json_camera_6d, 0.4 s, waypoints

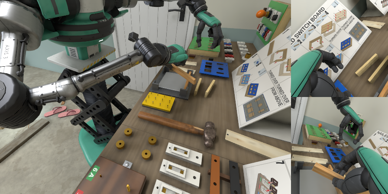R 112 -132 570, 20 35 92, 75 -66 9, 5, tips 15 37 124, 23 56 126, 6 56 125, -10 42 56, -22 42 51. L 276 -236 625, 8 86 51, -65 -35 68, 50, tips 15 -14 124, 24 -79 125, 6 -79 126, -10 -41 66, -21 -39 59. Base. Camera 1185, -2 -78 -62
{"right": {"position": [0.112, -0.132, 0.570], "rotation": [-0.637, -0.666, 0.387, 0.745, -0.660, 0.090], "gripper": 0.005, "thumb": [0.015, 0.037, 0.124], "index": [0.023, 0.056, 0.126], "middle": [0.006, 0.056, 0.125], "ring": [-0.010, 0.042, 0.056], "little": [-0.022, 0.042, 0.051]}, "left": {"position": [0.276, -0.236, 0.625], "rotation": [-0.758, 0.384, -0.528, -0.648, -0.345, 0.679], "gripper": 0.050, "thumb": [0.015, -0.014, 0.124], "index": [0.024, -0.079, 0.125], "middle": [0.006, -0.079, 0.126], "ring": [-0.010, -0.041, 0.066], "little": [-0.021, -0.039, 0.059]}, "base": [0.000, 0.000, 0.000]}

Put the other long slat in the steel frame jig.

{"right": {"position": [0.105, -0.143, 0.601], "rotation": [-0.382, -0.774, 0.505, 0.900, -0.436, 0.012], "gripper": 0.000, "thumb": [0.018, 0.058, 0.116], "index": [0.021, 0.044, 0.122], "middle": [0.006, 0.048, 0.120], "ring": [-0.011, 0.042, 0.056], "little": [-0.021, 0.042, 0.051]}, "left": {"position": [0.287, -0.252, 0.649], "rotation": [-0.646, 0.487, -0.587, -0.763, -0.382, 0.522], "gripper": 0.050, "thumb": [0.015, -0.014, 0.124], "index": [0.024, -0.080, 0.125], "middle": [0.006, -0.079, 0.126], "ring": [-0.010, -0.041, 0.066], "little": [-0.021, -0.039, 0.059]}, "base": [0.000, 0.000, 0.000]}
